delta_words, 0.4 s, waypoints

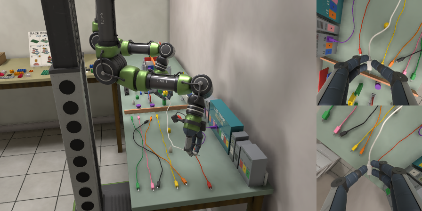R 114 591 830, 3 100 5, 50 -6 86, 7, tips 0 -12 145, 12 12 146, -12 11 146. L 31 591 1304, 26 96 -8, -92 22 -32, 5, tips 0 12 145, 12 -9 146, -12 -10 147. Base. Camera 1508, -1 44 90, 100 2 0

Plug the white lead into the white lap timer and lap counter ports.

R left 1 up 2 ccw 1 close 7t500506498i500494498m500494498 L left 1 up 3 near 1 cw 1 tipright 1 close 5t500493497i500507497m500507497 B500500500
